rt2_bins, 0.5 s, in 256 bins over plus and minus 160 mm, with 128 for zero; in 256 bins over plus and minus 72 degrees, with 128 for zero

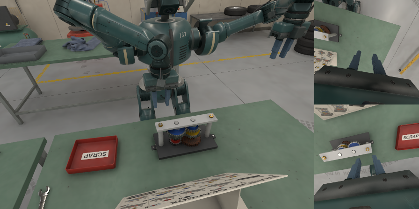R 410 -114 1071, 0 0 -100, 1 -100 0, 34. L 359 383 1178, 0 0 -100, 0 100 0, 34. Base. Camera 873 -216 1443, -77 14 -62, 21 98 -3

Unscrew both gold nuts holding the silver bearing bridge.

0 128 124 83 128 128 46 175 128 128 128 128 128 128 177 128 128 128
